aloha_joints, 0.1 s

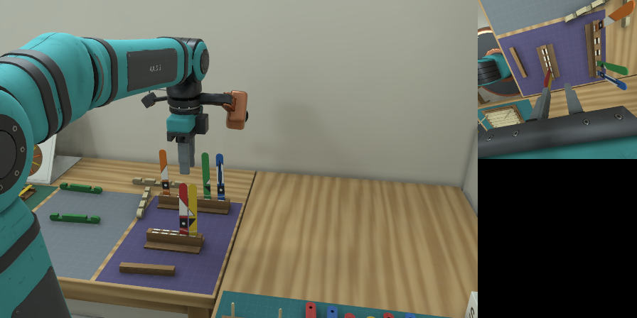R joints 17 -16 114 0 82 84, 471 -121 187, 0 1 -100, 98 -18 0, 28. Camera -426 -215 594, 92 -2 -40, -1 -100 1
[0.290, -0.282, 1.995, 0.006, 1.428, 1.463, 0.26]

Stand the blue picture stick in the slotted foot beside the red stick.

[0.299, -0.171, 1.892, -0.014, 1.422, 1.456, 0.26]
